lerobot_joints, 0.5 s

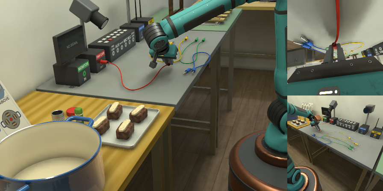R joints -53 1 111 -38 93 126, 476 326 905, 28 -64 -71, 91 41 -1, 13. Camera -570 1464 1439, 67 -62 -41, -70 -71 -6
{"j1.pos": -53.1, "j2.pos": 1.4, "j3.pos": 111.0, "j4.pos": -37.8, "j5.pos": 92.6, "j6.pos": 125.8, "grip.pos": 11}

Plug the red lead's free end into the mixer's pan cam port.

{"j1.pos": -50.4, "j2.pos": -0.7, "j3.pos": 111.6, "j4.pos": -46.3, "j5.pos": 76.6, "j6.pos": 106.2, "grip.pos": 0}
